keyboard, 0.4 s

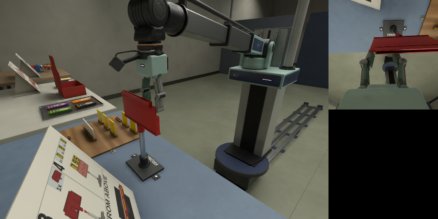R -36 170 447, 0 100 1, -64 -1 77, 47. Camera 419, -1 39 92, 100 3 0

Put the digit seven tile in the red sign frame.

> z15
